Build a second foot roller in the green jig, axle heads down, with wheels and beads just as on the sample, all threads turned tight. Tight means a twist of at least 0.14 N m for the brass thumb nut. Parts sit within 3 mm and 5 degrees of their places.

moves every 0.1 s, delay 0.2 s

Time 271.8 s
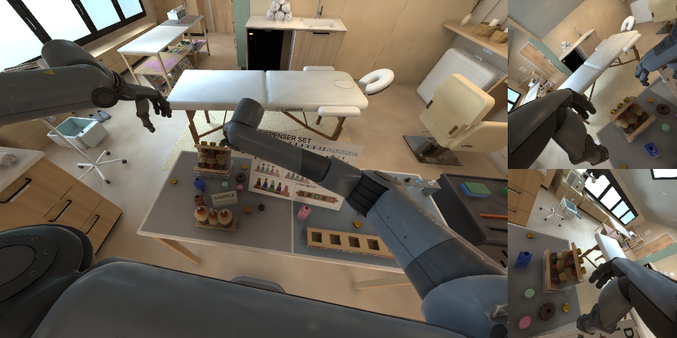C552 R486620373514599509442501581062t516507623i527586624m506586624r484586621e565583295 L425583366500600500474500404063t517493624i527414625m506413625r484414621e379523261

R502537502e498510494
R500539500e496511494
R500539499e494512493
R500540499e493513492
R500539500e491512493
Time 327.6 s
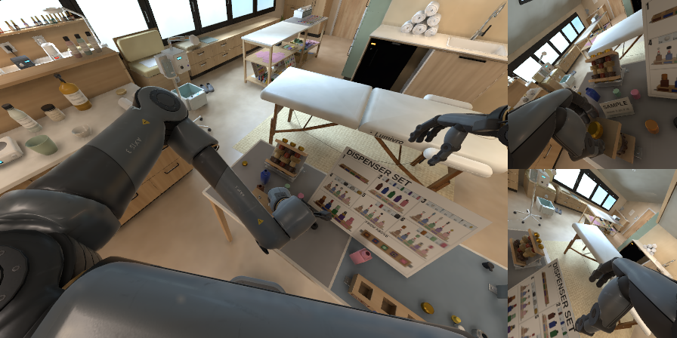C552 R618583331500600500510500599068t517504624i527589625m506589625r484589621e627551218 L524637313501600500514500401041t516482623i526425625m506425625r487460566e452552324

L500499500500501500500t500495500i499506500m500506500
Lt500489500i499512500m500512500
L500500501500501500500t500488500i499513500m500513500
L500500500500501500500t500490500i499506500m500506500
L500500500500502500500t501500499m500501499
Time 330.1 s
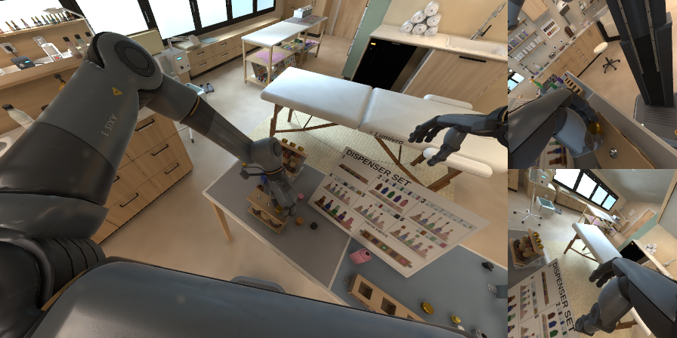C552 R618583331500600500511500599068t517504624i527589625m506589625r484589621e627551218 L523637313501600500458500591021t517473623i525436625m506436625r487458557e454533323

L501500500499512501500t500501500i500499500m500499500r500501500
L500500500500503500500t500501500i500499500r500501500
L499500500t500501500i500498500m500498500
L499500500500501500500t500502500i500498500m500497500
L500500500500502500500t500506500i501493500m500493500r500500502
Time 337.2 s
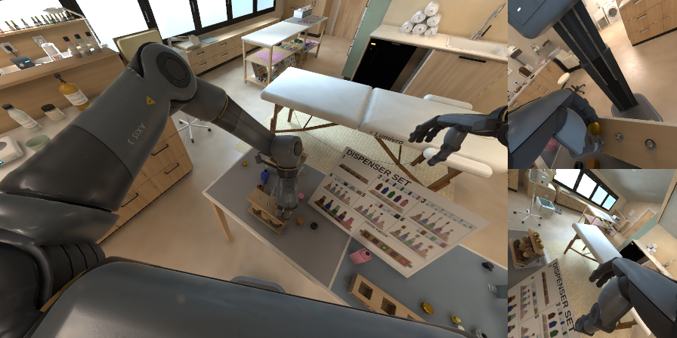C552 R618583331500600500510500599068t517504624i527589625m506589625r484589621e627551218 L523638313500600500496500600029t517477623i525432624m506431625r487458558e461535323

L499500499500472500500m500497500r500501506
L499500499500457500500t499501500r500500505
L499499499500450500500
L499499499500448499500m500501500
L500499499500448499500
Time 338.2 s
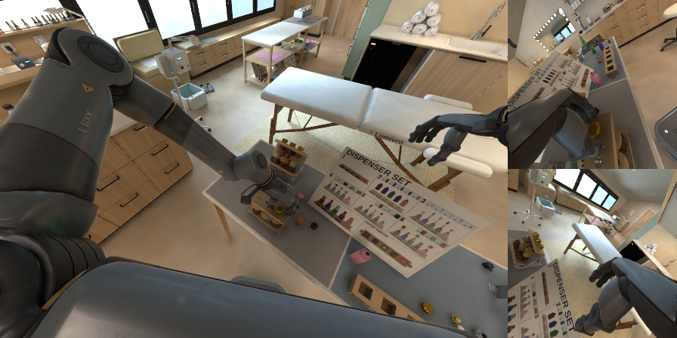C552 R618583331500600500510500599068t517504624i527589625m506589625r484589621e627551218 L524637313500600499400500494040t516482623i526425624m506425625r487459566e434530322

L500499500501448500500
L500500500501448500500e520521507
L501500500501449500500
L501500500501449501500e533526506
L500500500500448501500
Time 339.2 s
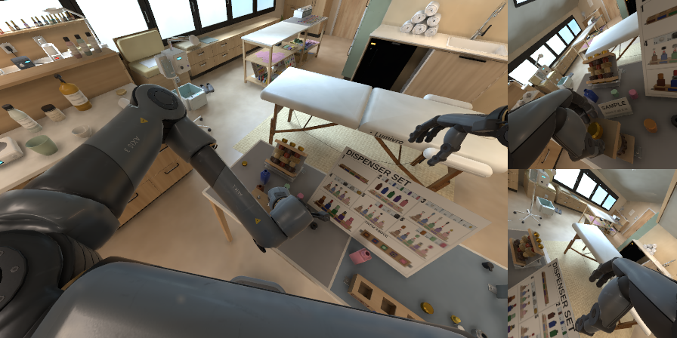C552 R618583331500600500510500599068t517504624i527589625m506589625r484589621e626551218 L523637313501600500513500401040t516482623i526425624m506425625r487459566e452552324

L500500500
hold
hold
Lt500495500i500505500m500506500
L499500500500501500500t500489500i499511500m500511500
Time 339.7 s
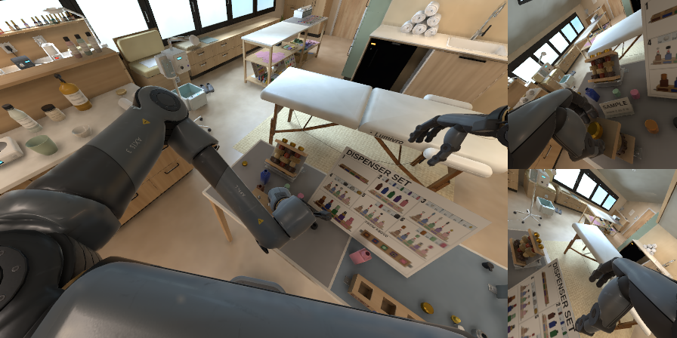C552 R618583331500600500510500599068t517504624i527589625m506589625r484589621e627551218 L524637313501600500513500401040t516482623i526425624m506425625r487459566e452552324

Lt500488500i499511500m500512500
L499500500500501500500t500490500i500505500m500505500
L499500500500502500500t500503500i500502500
Lt501497499m500503499
L500500500500501500500t501492498i500505499m500506498r500500497
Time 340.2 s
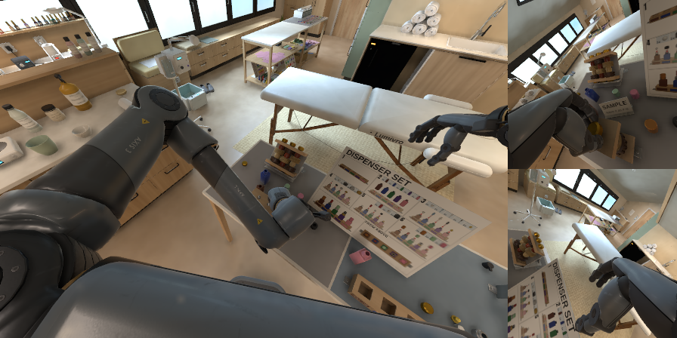C552 R618583331500600500510500599068t517504624i527589625m506589625r484589621e627551218 L524637313501600500512500401023t516473624i525434625m506434625r487459566e452552325

L500500500500505500500t501486496i500506498m500507497
L500500500500523500500r500500497
L500500499500542500500t501486496i499507498m500507497r500500497e477474500
L499499499500550499500t501487497m500507498r500500497
L499499499500552499500e465472496
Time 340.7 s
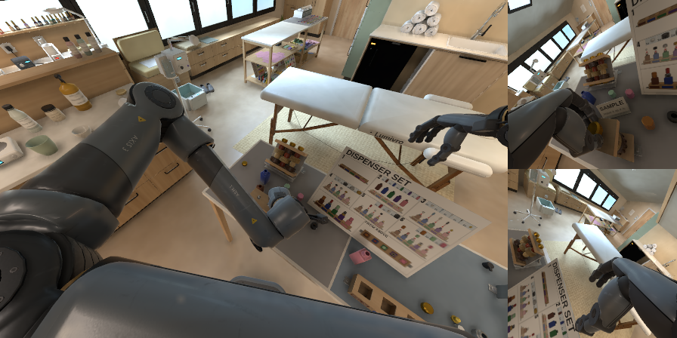C552 R618583331500600500510500599068t517504624i527589625m506589625r484589621e626551218 L524638313501600500477500403021t517473623i525436624m506436624r487459563e446546325

L499499499500553500500t500487497r500500497
L499500499500553500500e475478493
L500500499499553499500
L499499500499553499500r500499498
L498499500499552500500
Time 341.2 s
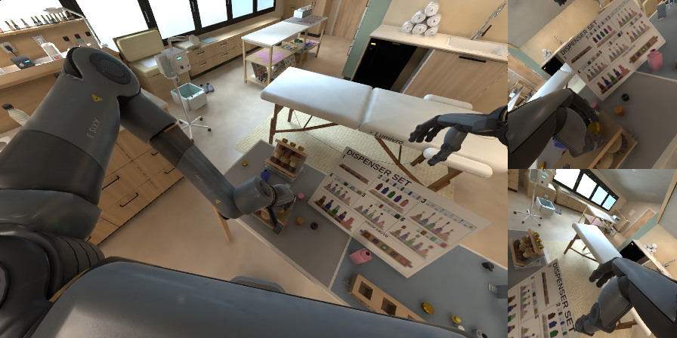C552 R618583331500600500510500599068t517504624i527589625m506589625r484589621e627551218 L524637313500600500410501456020t517473623i525436624m506436625r487459559e433533322

L499500500499552500500
L500500501499553500500r500499499
L499500501499553500500e527505505
L499500500499552500500
L499500501500552500500
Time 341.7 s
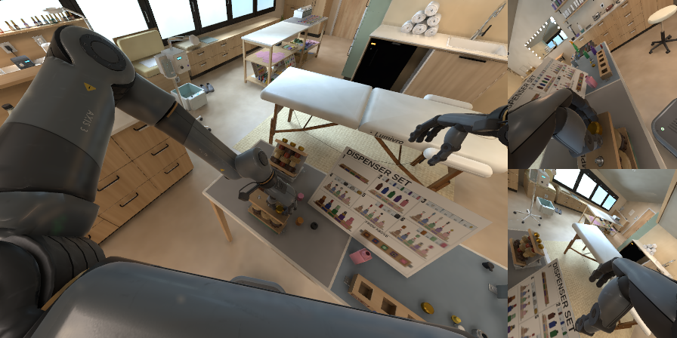C552 R618583331500600500511500599068t517504624i527589625m506589625r484589621e627551218 L523637313500600500414500552021t517473623i525436624m506436625r487458557e441531323

L500500501500552500500
L500500500500549501500t500490498i500505499m500505498
L500500500500531501500t500497499i500502499m500502499
L501500500500512501500t500501500i500499500m500499500
Lt500501500i500499500m500499500
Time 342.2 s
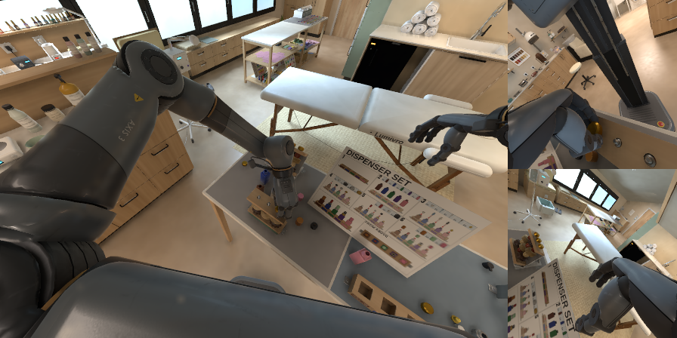C552 R618583331500600500511500599068t517504624i527589625m506589625r484589621e627551218 L523638313500600500490500599021t516473623i525436625m506436625r486458557e459535323

L499500500500501500500t500501500i500498500m500498500
Lt500502500i500497500m500497500
L500500500t500506500i501494500m500493500r500501502
L500500500500496500500t500508500i501492500m500490499r500501505
L500499499500489500500t500505500m500493499r500502506
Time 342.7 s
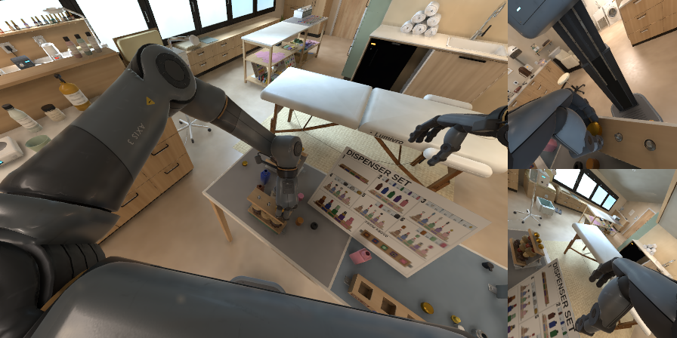C552 R618583331500600500510500599068t517504624i527589625m506589625r484589621e627551218 L523638313500600500495500600029t517477623i525432625m506431625r487458557e461535323

L500500499500472500500m500497500r500501506
L499500499500457500500i500498500r500501505e466491501
L499499500500450500500
L500499500500448499500r500500502
L501500499500448499500
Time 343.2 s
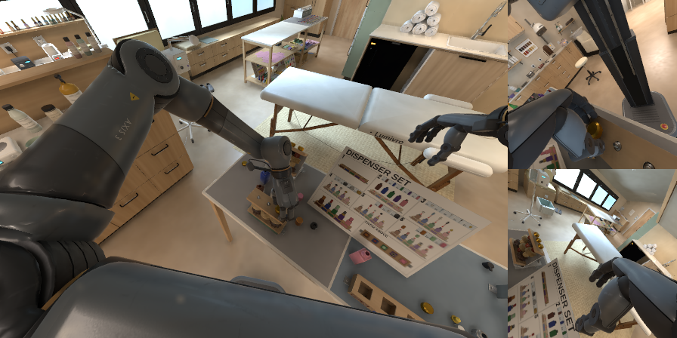C552 R618583331500600500510500599068t517504624i527589625m506589625r484589621e627551218 L523637313499600500449500586040t517482623i526425624m506425625r487460565e448531323

L501500499500447500500r500500501
L501499499500448500500
L501499500501448499500
L500500500501448500500
L500500500501448500500e502512504
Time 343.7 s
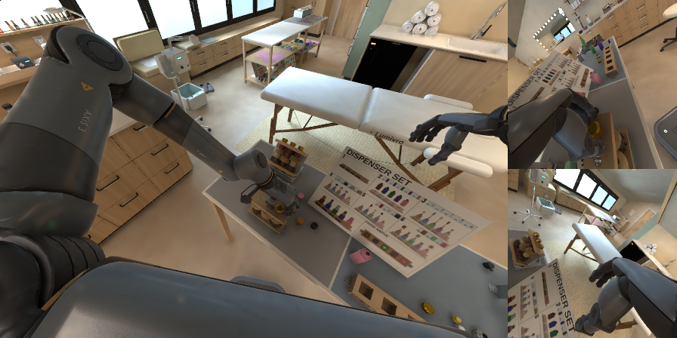C552 R618583331500600500510500599068t517504624i527589625m506589625r484589621e627551218 L524637313500600499400500494041t517482623i526425624m506425625r487460567e433530322

L500500500501448500500
L501500500501448500500e521522507
L501500500501448500500
L501500500501448501500e535526505
L500500500500448501500
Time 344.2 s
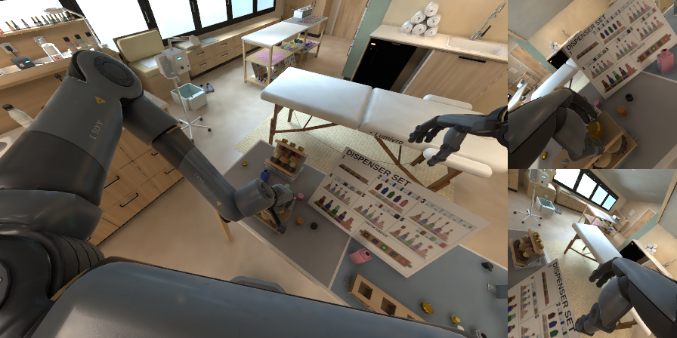C552 R618583331500600500511500599068t517504624i527589625m506589625r484589621e627551218 L524638314502600499450500414041t517482623i526425624m506425625r487460567e440541324

L500500500501452501500e531528500
L500500499501470501500
L500500499501490501500
hold
hold
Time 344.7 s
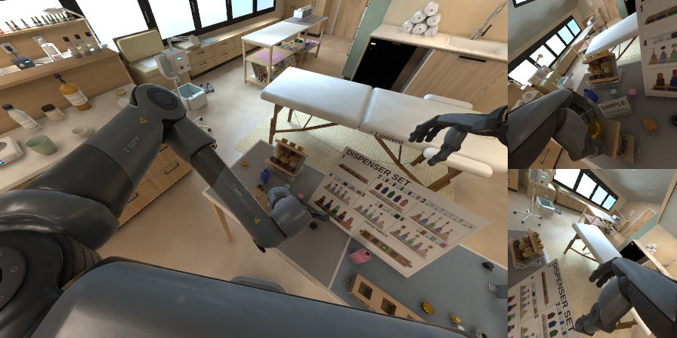C552 R618583331500600500510500599068t517504624i527589625m506589625r484589621e626551218 L523638313501600500513500401040t517482623i526425624m506425625r487460567e452552324

L500500500500500500500
hold
hold
hold
L500499499t500497500i500502500m500503500
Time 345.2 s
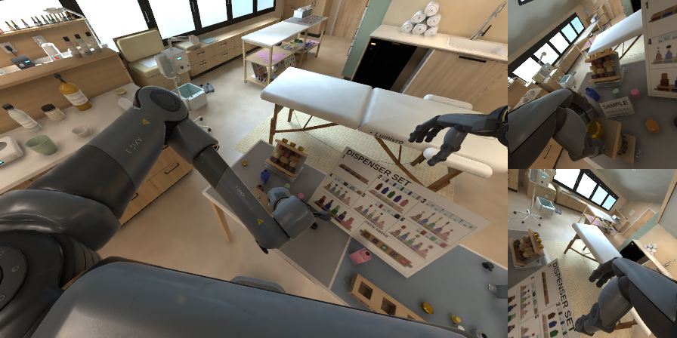C552 R618583331500600500510500599068t517504624i527589625m506589625r484589621e627551218 L524638313501600500513500401040t517482623i526425624m506425625r487460567e452552324

L501499499500501500500t500492500i499508500m500509500
L501500500t500488500i499511500m500513500
L500500500500501500500t500489500i499512500
L500500500500502500500t500497500i500505500
Lt501500500i500501500m500503499
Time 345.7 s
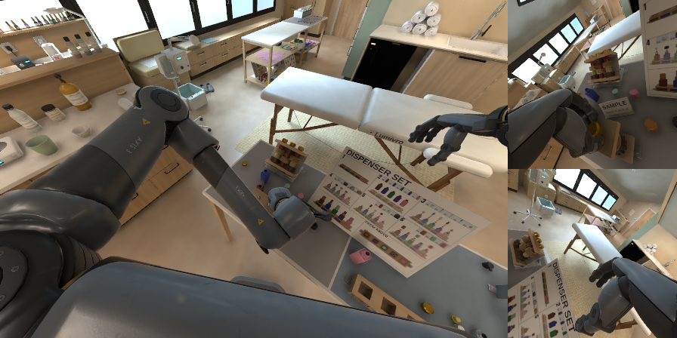C552 R618583331500600500510500599068t517504624i527589625m506589625r484589621e627551218 L524637313501600500512500401023t516474624i525435625m506434626r487460567e452552324

L500500500500501500500t501495498i500501499m500505498r500500499
L500500500500505500500t501489497i500504499m500506497r500500497
L500500500500523500500t501485496i500505498m500507497
L500500499500542499500t501487497r500500497e474474501
L499500499500550499500t500487497i500506498m500508497r500500497
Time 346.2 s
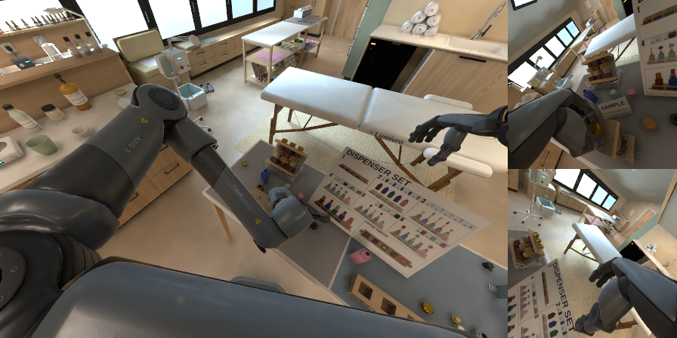C552 R618583331500600500510500599068t517504624i527589625m506589625r484589621e626551218 L524638313501600500495500400021t517473623i525436624m506436625r487460564e449549325

L499500499500552500500r500500497e468473496
L499500499500553500500r500500497e470474494
L499500499499553500500
L499500500499552500500r500499497e483481494
L499500500499553499500
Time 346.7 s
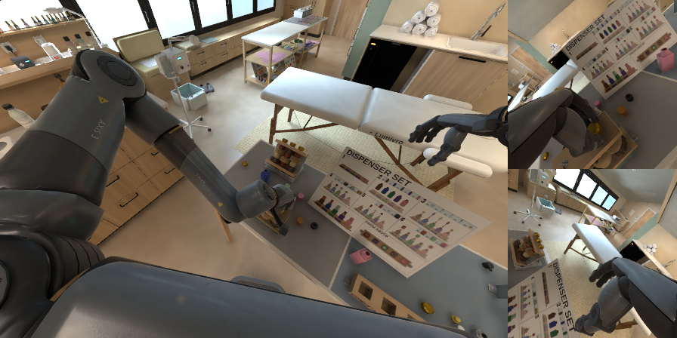C552 R618583331500600500510500599068t517504624i527589625m506589625r484589621e627551218 L524638313500600500415500448021t517473623i525436624m506436625r487460560e435535323

L499500500499553499500
L499500501499552500500r500499498
L500500501499552500500
L500500500499552500500
L500500501499552500500
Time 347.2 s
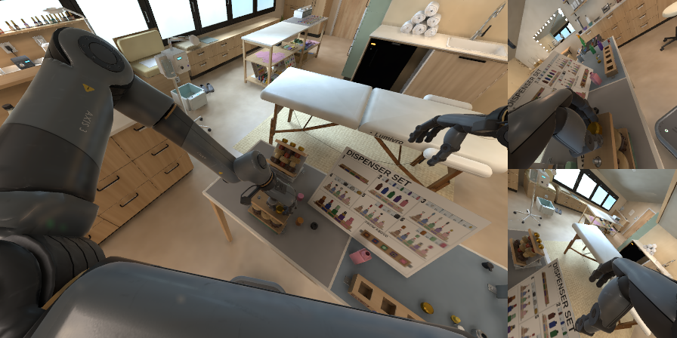C552 R618583331500600500511500599068t517504624i527589625m506589625r484589621e627551218 L523638313500600500414500551021t517473623i525436624m506436625r487458557e439530322

L500500501500553500500
L500500501500553500500
L500500500499548501500t500490498i500504499m500506498r500499500
L501500500499531501500t500497500i500501500m500502500
L501500500500512500500t500501500i500499500m500499500r500501500
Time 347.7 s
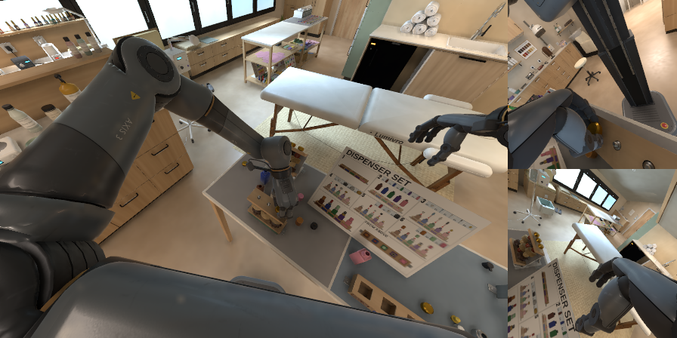C552 R618583331500600500511500599068t517504624i527589625m506589625r484589621e627551218 L523638313500600500490500599021t517473623i525436624m506436625r486458556e459534323

L500500500500503500500t500501500i500499500m500499500r500501500
L499500500500501500500t500502500i500498500m500498500
L500500500500501500500t500502500i500498500m500497500
Lt500506500i501494500m500493500r500500502
L501500499500496500500t500506500i501492500m500491499r500501505
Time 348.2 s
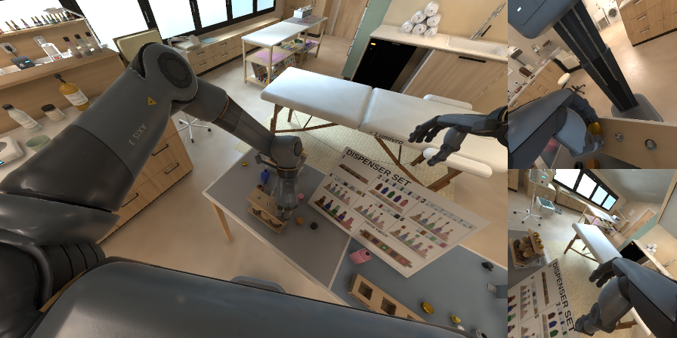C552 R618583331500600500510500599068t517504624i527589625m506589625r484589621e627551218 L523638313500600500496500600026t517476624i525434624m506433625r487458556e462535323

L500500499500488500500m500493499r500501507
L499500499500472500500r500501506
L499500500500457500500i500498500m500499500r500500505
L499500500500450500500
L500499499500448500500r500500502
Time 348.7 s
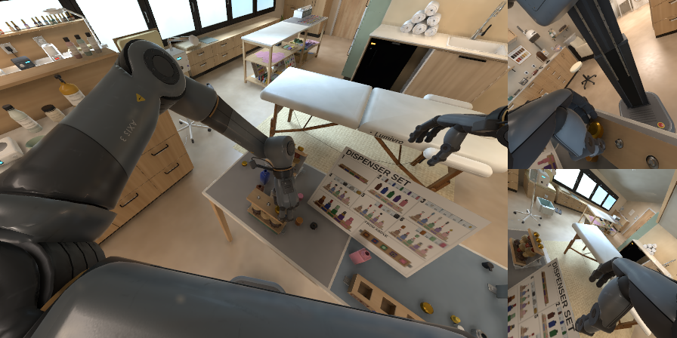C552 R618583331500600500510500599068t517504624i527589625m506589625r484589621e626551218 L523638313499600500457500590040t517481624i526426624m506424624r487460564e452533324

L501499499500448499500
L501499499501448499500
L501500499501448500500
L501499500500448500500
L500499500500448499500
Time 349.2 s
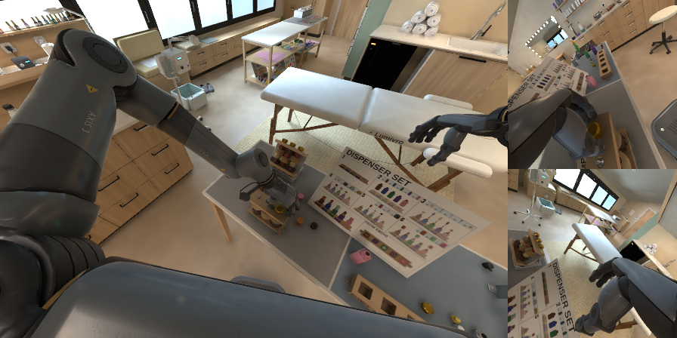C552 R618583331500600500510500599068t517504624i527589625m506589625r484589621e627551218 L524638313500600499400500505041t517482624i526425624m506424625r487460566e435530322

L500500500501448500500
L501500501501448500500e514518505
L501500500501448500500
L501500500501448501500e529523507
L501500500501448501500e535524506
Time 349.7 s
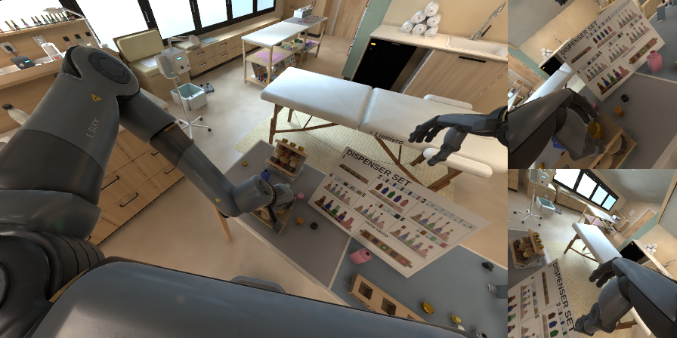C552 R618583331500600500510500599068t517504624i527589625m506589625r484589621e627551218 L524638313502600499442500419041t517482624i526425624m506424625r487460566e437538324

L501500500501449501500
L500500499501452501500e530529500
L500500499501470501500
L500499499501490501500
hold
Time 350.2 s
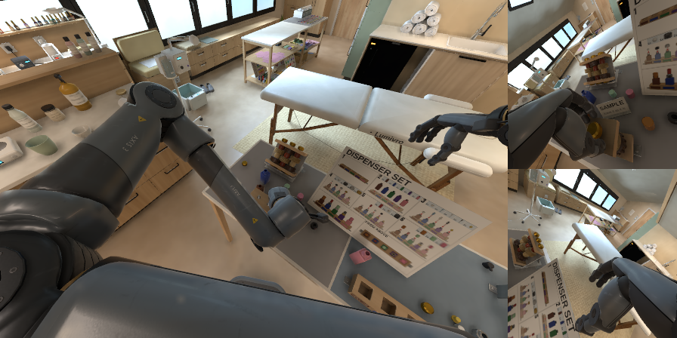C552 R618583331500600500511500599068t517504624i527589625m506589625r484589621e626551218 L524637313502600500512500401041t517482624i526425624m506424625r487460566e452551324

hold
L500500500
hold
hold
hold
L500500500t500497500i500502500m500503500
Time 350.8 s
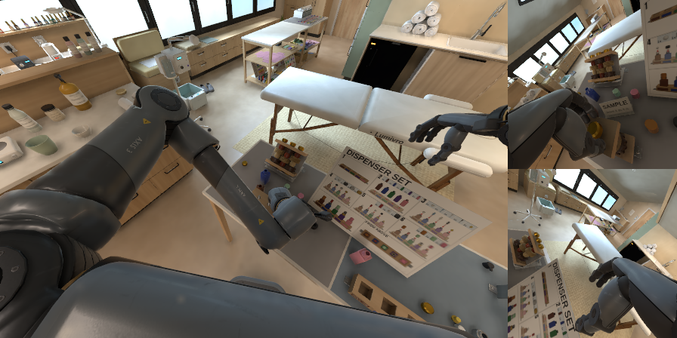C552 R618583331500600500510500599068t517504624i527589625m506589625r484589621e627551218 L524637313501600500513500401041t517482624i526425624m506424625r487460566e453552324

L500500501500501500500t500491500i499508500m500508500
Lt500488500i499511500m500512500
L500500500500501500500t500489500i499511500m500512500
L500500500500502500500t500499499i500499500m500500499
Lt500495498i500498499m500500498r500500498
L499501500500501500500t501489496i500500498m500502497r500500497
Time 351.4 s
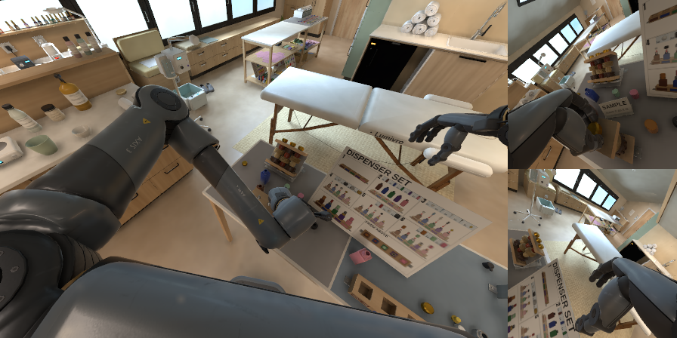C552 R618583331500600500510500599068t517504624i527589625m506589625r484589621e627551218 L524637313501600500511500401023t517474624i525435625m506434625r487460566e453551325

L499500500500505500500i500503499m500504498
L500500500500523500500t500490498i500505500m500507499r500500497
L500500500500542499500m500507498r500500497e474474501
L499499499500550499500i500505499
L498500499499552500500t500490498r500500497e466472496
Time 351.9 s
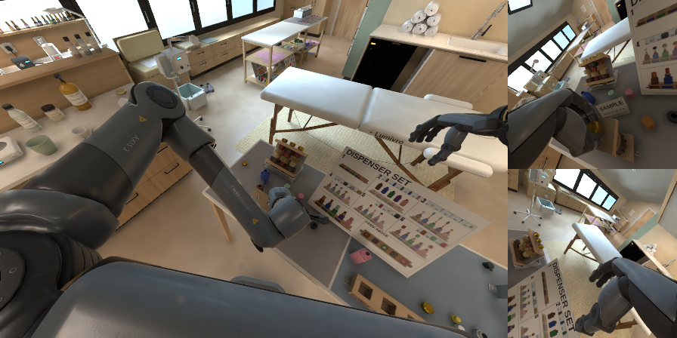C552 R618583331500600500510500599068t517504624i527589625m506589625r484589621e626551218 L524638313501600500486500401021t518471623i525434624m506433624r487460563e446546325

L499500499499553500500m500506498e469473494
L499500499500553499500
L499500499500553499500r500499498
L499500500499552500500
L499500501499552500500
